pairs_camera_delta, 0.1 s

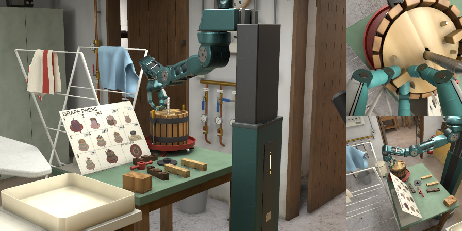R -66 -42 2518, 22 98 -3, -23 3 -97, 14, tips 0 -16 151, 13 7 151, -13 8 151. Base. Camera 621, 0 -98 -18

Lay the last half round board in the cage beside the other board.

position x=+0 y=+5 z=+1 grip=-14 thumb thumb_x=-1 thumb_y=+13 thumb_z=-7 index index_x=-13 index_y=-7 index_z=-7 middle middle_x=+15 middle_y=-14 middle_z=-11 | base forward=+0 left=+0 turn_left=+0.0
